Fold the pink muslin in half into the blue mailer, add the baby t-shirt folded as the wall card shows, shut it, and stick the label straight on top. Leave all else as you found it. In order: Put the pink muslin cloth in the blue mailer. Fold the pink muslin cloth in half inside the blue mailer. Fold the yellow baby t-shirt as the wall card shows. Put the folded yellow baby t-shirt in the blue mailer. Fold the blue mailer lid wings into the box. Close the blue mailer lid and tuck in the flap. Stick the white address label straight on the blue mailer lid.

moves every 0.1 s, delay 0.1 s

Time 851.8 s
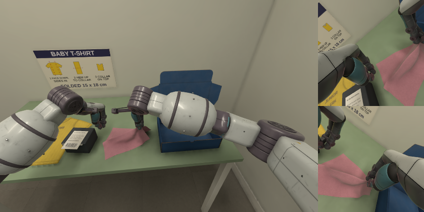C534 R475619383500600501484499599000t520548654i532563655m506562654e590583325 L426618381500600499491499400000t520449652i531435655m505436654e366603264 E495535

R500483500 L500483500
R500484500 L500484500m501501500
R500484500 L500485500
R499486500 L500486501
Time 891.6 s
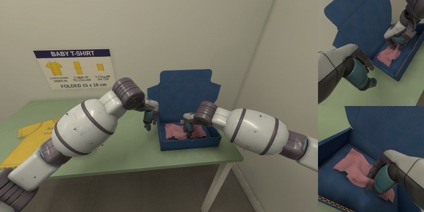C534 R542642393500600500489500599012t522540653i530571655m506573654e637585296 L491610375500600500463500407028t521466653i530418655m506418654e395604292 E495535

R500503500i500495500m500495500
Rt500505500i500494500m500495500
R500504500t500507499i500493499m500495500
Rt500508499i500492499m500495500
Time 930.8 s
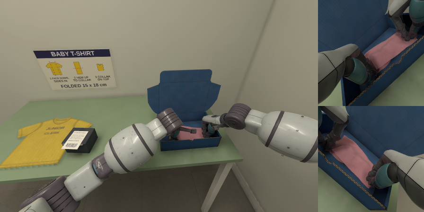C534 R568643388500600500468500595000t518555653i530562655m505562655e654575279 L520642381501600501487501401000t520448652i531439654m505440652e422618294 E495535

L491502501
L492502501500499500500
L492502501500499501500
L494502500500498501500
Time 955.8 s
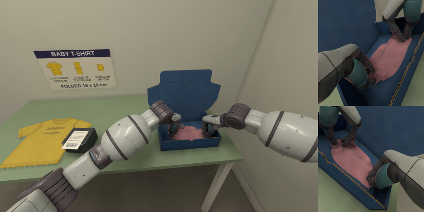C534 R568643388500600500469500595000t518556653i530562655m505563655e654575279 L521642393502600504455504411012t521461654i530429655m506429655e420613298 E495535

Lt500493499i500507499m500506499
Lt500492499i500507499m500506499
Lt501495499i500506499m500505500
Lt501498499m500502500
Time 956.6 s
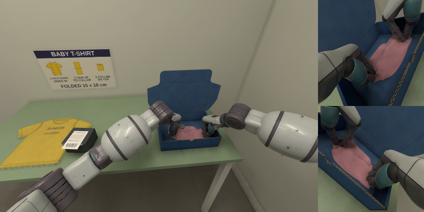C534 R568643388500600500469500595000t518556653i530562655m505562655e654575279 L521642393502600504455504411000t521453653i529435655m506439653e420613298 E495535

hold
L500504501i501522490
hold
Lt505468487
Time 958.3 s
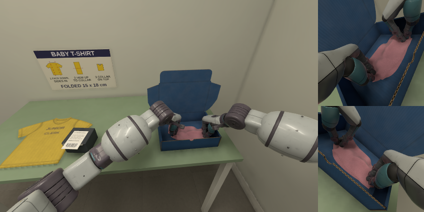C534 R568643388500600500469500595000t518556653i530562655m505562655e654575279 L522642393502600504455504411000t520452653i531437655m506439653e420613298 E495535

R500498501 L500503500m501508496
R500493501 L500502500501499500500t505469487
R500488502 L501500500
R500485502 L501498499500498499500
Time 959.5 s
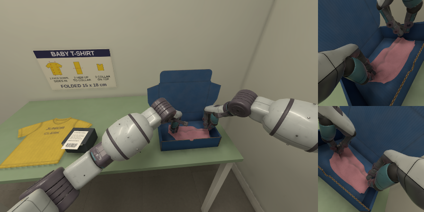C534 R568627389500600500468500595000t519551653i531566655m505565655e655570280 L522635392502600506461506408000t520449653i530439654m505439654e421613299 E495535

R510484501500496500500t503519493i499487495m501493497 L501485498
R512484501500496500500t502511496i499492497m501496498 L501483498501498500500
R514485501500496500500t501503499i499498499m501499500e506488495 L501482497501497500500
R516487501500496500500t501500500i499500500m500501500 L501482497
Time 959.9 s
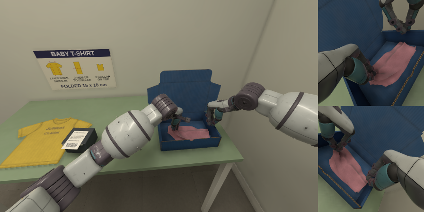C534 R572620389500600500462500593000t520554652i532564655m505563654e657567278 L523629391503600507464508407000t519449653i531441654m507437655e422612300 E495535

R515487500500496500500t501500500 L501482498500498500500e500492505
R514489500500497500500 L501483498500498500500e500492505
R512491501500498500500m500499500 L501486498501498500500e500495504
R509495500 L500492498
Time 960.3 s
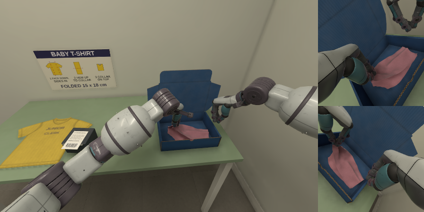C534 R578615390500600500457500590000t520552652i531565655m505565654e659563276 L523621390503600508467509406000t519449653i531441654m507437655e422609302 E495535

R504498500500499500500 L500496500
hold
R500501500 L500500500
hold
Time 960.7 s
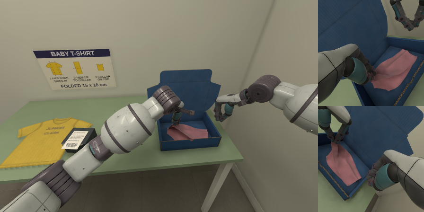C534 R580613390500600500456500590000t520552652i531565655m505564654e660562275 L523619390503600509468509406000t519449653i531441654m507438655e422608302 E495535

Ri500499500 L500499500
R501499500499500501500t500492501i501507501m500507501 L501495499500500499500
R502499500499500502500t500478501i502523502m500521502 L502491499501499498500
R504498499499500502500t501472500i500528500m500523500 L503485498501499497500
R504497498499500503500t501478500i499520499 L504481497502500496500
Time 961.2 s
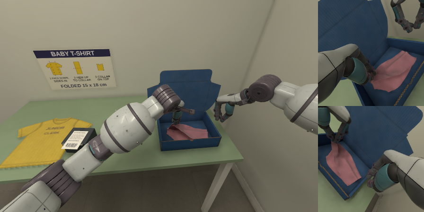C534 R580613390499600499456500590008t520544653i532573656m505572655e660562274 L524617389504599509468510406000t519449653i531441654m507438655e422608302 E495535

R505496498498500503500i498509499m500511499 L504476497502500495500
R504496498498500504500i499503499 L503476497502500495500
R504496499498500504500 L502475497503499495500
R503496499498500504500t501500500i499500499 L501475497503499495500e496496502
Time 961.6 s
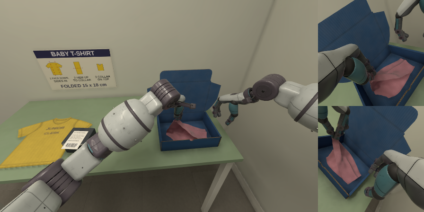C534 R582611389495600497456500590049t521523653i531593655m505591655e661561273 L525608388510599512470515406000t519449653i531441654m507438655e422608303 E495535

R502495499498500504500 L501475496502500495500
R501495499498500504500 L500475497502500495500
R501496498498500503500 L499476497502499495500
R501496498498500504500 L499476497503499495500
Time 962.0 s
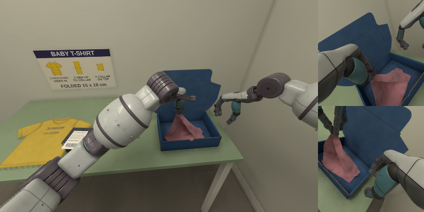C534 R583609388488599494456500590050t521523653i530593654m505592655e662561272 L526596387518597517472521406000t519449653i531441654m507438655e421606304 E495535

R502495498498500505500 L500476497503500495500
R502495499498501505500 L499476497502500495500
R501495499497502507500 L497475497502500495500
R499495498496503508500 L495475497502501494500e494495500
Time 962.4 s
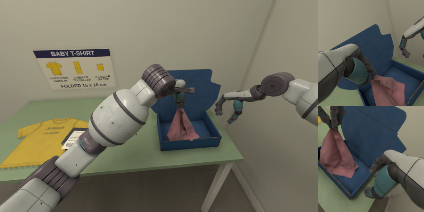C534 R583607387482598491457500590050t521523653i530593654m505592655e662560271 L526585386525595520474527407000t519449653i531441654m507438655e420605304 E495535

R498495497496503509500 L493474497503501494500e491495500
R496494497497503509500 L491474497503501495500
R495494497497503509500 L489474496502501495500
R494493498496503509500 L489474496502501495500
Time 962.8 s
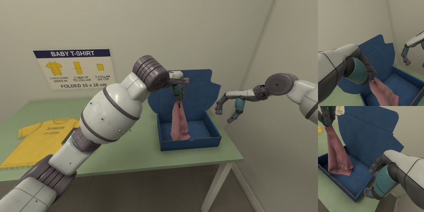C534 R581605386469594487460499592050t521523653i530593654m505592655e663560269 L523575384533592523475532409000t519449653i531441654m507438655e417603304 E495535

R493495498496503509500 L487475497503500495500
R492495497496503509500 L486477497503501495500
R491495497496503509500 L484479497502501494500
R491495498497503509500 L484481497502501494500
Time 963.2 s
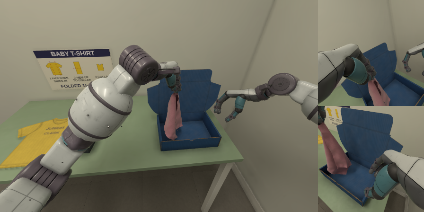C534 R578602385456588483465500594050t521523653i530593654m505592655e664561268 L518564383539588527477538410000t519449653i531441654m507438655e413603303 E495535

R490497499497503509500 L485484497502501495500
R491498498496503510500 L486486498502501496500
R490499499497503510500 L486489499502501496500
R490499499497503510500 L485489499
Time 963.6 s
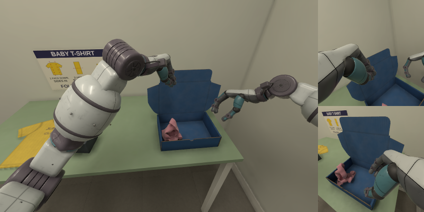C534 R573600384444581481469500595050t521523653i530593654m505592655e664563267 L512557382546584529478542412000t519448652i531441654m507440654e409603300 E495535

R488500499497502510500e500502499 L484490499501501497500t503500500i499496500m499496500
R488499499498502510500 L483489499501501497500
R487499499498502510500 L482491499t503496499i499500499m499499499
R485499498498502510500 L482490499501501498500t504482493i499512495m500505497
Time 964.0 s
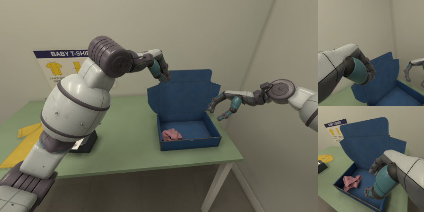C534 R568599383433572481472500596050t521523653i530593654m505592655e664564267 L505553381550582530479544413000t519448652i530436654m506437654e404603298 E495535

R484500498497502510500 L481491499501501497500t503489496i500507497m500503498
R484500498497502510500 L480493500501501497500t502498499i500502499m500501500
R483500498497502510500 L479493500501501498500t502501500i499500500m500499501e483497492
R482500498498502510500 L478493500500501498500i499500500
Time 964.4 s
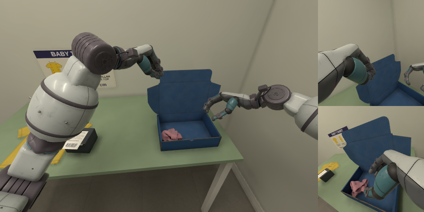C534 R562599383424562480474500597050t521523653i530593654m505592655e663567267 L498550381552580530479546414000t519447652i531437654m505437654e400603296 E495535

R481501498498502510500 L478493499500501498500t501500500
R480501498498502510500 L478496500501501497500i500501500
R479501498497502510500 L477496500501501497500
R478501498497502510500 L476497500501501498500
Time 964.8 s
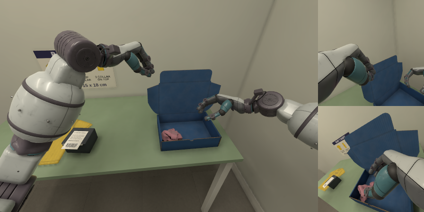C534 R552598382415548480477499597050t521523653i530593654m505592655e661573268 L488547381556577530480548415000t519448652i530436655m505436654e392603291 E495535

R479502497498502509500 L477497500501501498500m501501500
R481501498498502508500 L480499501500501498500
R486501499498502506500e497507502 L484499501500501498500m500501499
R490501499499501505500e498504502 L489500501
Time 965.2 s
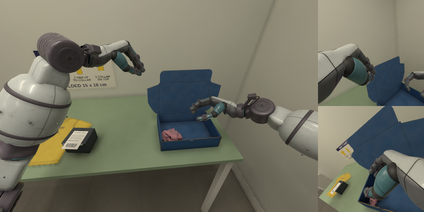C534 R545598381409538481480500598050t521523653i530593654m505592655e659577268 L480546381558575530480549415000t519449652i531436655m506437655e388604288 E495535

R495501499e499502501
Re499501500
hold
L500500499
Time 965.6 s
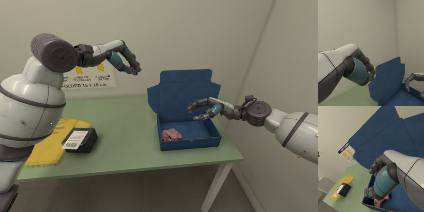C534 R542598381408534482481500598050t521523653i530593654m505592655e659578269 L477546381559575530480550416000t519449652i531436655m506437654e386604286 E495535

R500500500
hold
hold
Li500500499
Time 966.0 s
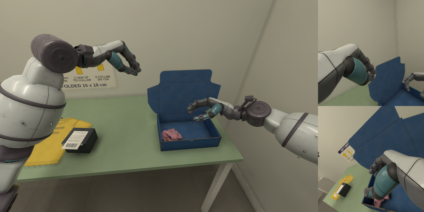C534 R542598381408534482481500598050t521523653i530593654m505592655e659578269 L477546381559575530480550416000t519449652i531436655m506437654e386604286 E495535

hold
Rt500498500i500502500m500502499 Lt501500500m501500500
R499500500500500498500t500497500i500504500m500504499 L498502500t501507501i501493502m500493501
R498500501501500496500t500497500i500503500m500504500 L495505500499500499500t501521501i501485502m500480501
R496500501501501494500 L491509500498500498500t501526501i500477501m500475501
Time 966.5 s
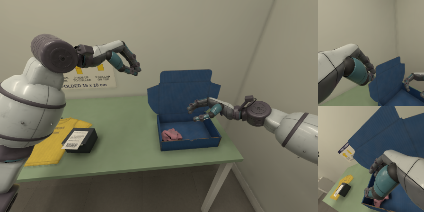C534 R542599381408535482481501598055t521521653i530596654m505595654e659577269 L477546381559575530480550416000t520452653i531432655m506433654e386604285 E495535

R495500501501501492500 L489511500497500497500t501522500i499482500m500483499
R495501501501501490500 L487512499496500497500i499485499m500488500
R495501501502502489500 L486514499496501496500m500494500
R495502501502502489500 L486515499496501496500
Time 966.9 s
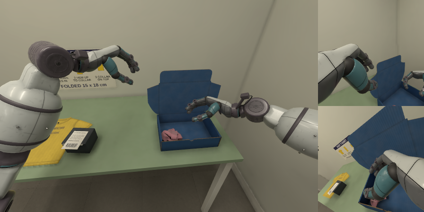C534 R540599381413546484482501598057t521520653i530596654m505597654e659571272 L472551380562574526482546413047t521477653i530409655m506410655e383608280 E495535

R495502501502501489500 L486515500496500497500
R494502501502501488500 L486514500496500497500t500499501i499500500
R493503502502502488500 L487514499496500496500
R493503502501502489500 L487515499496500496500t501499500
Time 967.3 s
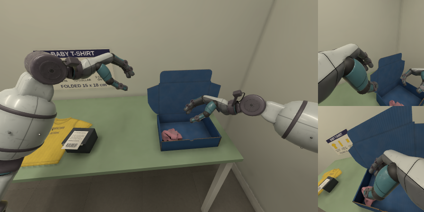C534 R538601382421560487485501599057t521520653i530596654m505597654e659566275 L466557380566572522484542411051t521478653i530406655m506407655e381611275 E495535

R493504501501501489500 L488514499496500497500
R494504501502501489500 L488515500496500497500
R493505501502501489500 L489514500497500497500
R493505501502502488500 L488515500496500496500
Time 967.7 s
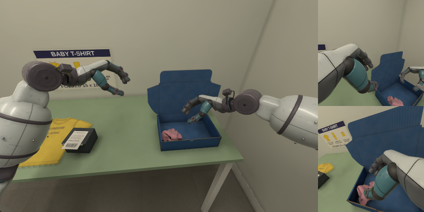C534 R536603383431572491487501599057t521520653i530596654m505597654e657565279 L461563379570569518486538409050t522477653i530407655m506407655e379614270 E495535

R493505502501502488500 L488514499496500496500
R493505502501502489500e492496514 L489515499496500496500
R491506501501501489500 L490514500496500496500
R491506501501502489500 L490514500496500496500
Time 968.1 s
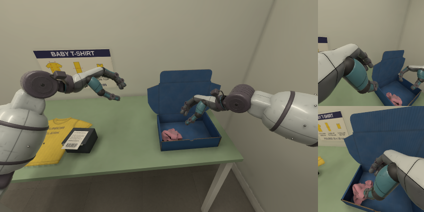C534 R533606383443582494490501599057t521520653i530596654m505597654e654563285 L457569379574566514488534407050t522477653i530407655m506407655e379617265 E495535

R491507502501503489500 L490514500496500496500
R491507502501503488500 L491514499496499496500
R491507502500502488500 L491514499496499495500
R490508501500502489500 L491513500497499495500
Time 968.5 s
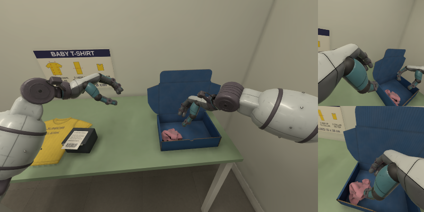C534 R530609384457590497494501600057t521520653i530596654m505597654e648564292 L453574378578562511490529405050t522477653i530407655m506407655e378620261 E495535

R490509502500503489500 L491514500496499496500
R490510501500503489500 L492514500496499496500
R490510501500502489500 L491514499496499496500
R491512501501502488500 L492514499496500495500
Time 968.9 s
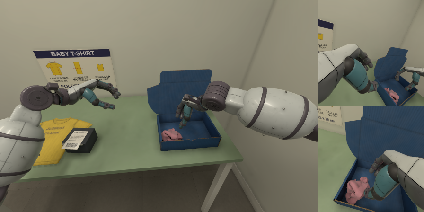C534 R527613385472596498498501600057t521520653i530596654m505597654e641566299 L450580378582557509493525403050t522477653i530407655m506407655e379623257 E495535

R492512502501503488500 L491514500496500495500
R492514501500503489500e480500519 L492516500496499495500
R493515501500502489500 L492515499496499496500
R495516501500502491500 L491515499496499495500
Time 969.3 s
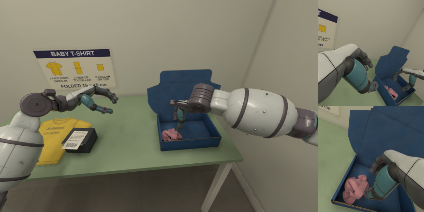C534 R525618385485599499501501600057t521520653i530596654m505597654e635566305 L447585378585552507495520402050t522477653i530407655m506407655e379625254 E495535

R496518500500502493500 L491516499496499494500
R498523500500502495500 L491518500496499492500
R498526500500502496500 L492518500496499492500
R498527500500502497500e493509503 L492518500496498492500
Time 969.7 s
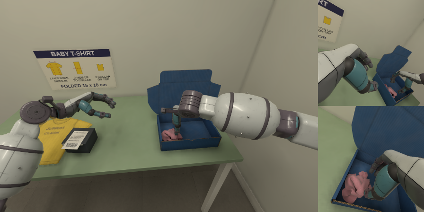C534 R523627386497600500505500600057t521520653i530596654m505597654e629570309 L443592378590543505499514401050t522477653i530407655m506407655e381629249 E495535

R498525500500501498500e493507503 L493516499496498493500
R499520500500501498500 L494512499497499495500
R500515500 L495509499498500497500
R500508500 L498505500499500498500
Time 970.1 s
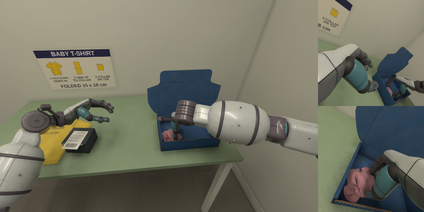C534 R523637386500600500507500600057t521520653i530596654m505597654e626573310 L440598377593535505502510400050t522477653i530407655m506407655e383632245 E495535

hold
hold
hold
Rt500502500i500499500m500498500
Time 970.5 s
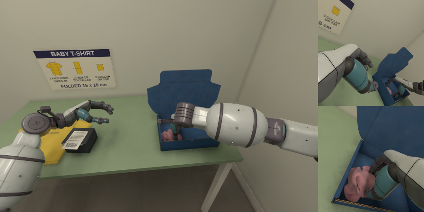C534 R523638386500600500507500600057t521520653i530596654m505597654e626574310 L440599377594534505502509400050t522477653i530407655m506407655e384633245 E495535

Rt500506500i500495500m500495500
hold
Ri500495500m500495500
Rt500503500i500496500m500495500
Rt500503500i500496500m500495500
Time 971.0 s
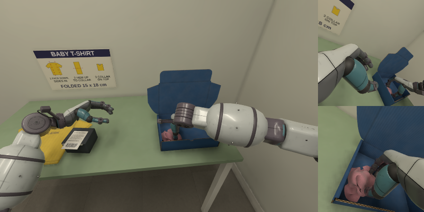C534 R523638386500600500507500600045t521525653i530591654m505591654e626574310 L440599377594534505502509400050t522477653i530407655m506407655e384633245 E495535

Rt500503500i500496500m500495500
Rt500503500i500496500m500495500
Rt500504500i500496500m500495500
Rt500504500i500496500m500495500
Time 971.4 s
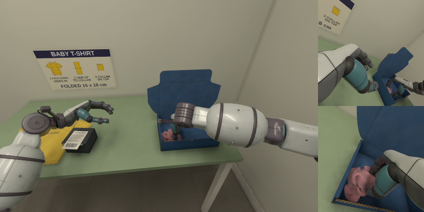C534 R523638386500600500507500600038t521528653i530586654m505585654e626574310 L440599377594534505502509400050t522477653i530407655m506407655e384633245 E495535

Rt500504500i500496500m500495500
Rt500504500i500496500m500495500
Rt500504500i500496500m500495500
Rt500504500i500496500m500495500
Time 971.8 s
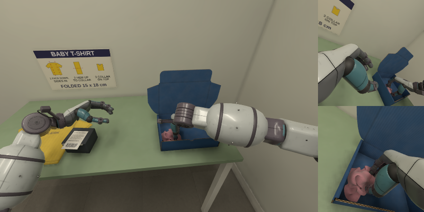C534 R523638386500600500507500600026t522533653i530581654m505578655e626574310 L440599377594534505502509400050t522477653i530407655m506407655e384633245 E495535

Rt500504500i500496500m500495500
Rt500505500i500495500m500495500
Rt500505500i500495500m500495500
Rt500505500i500495500m500494500
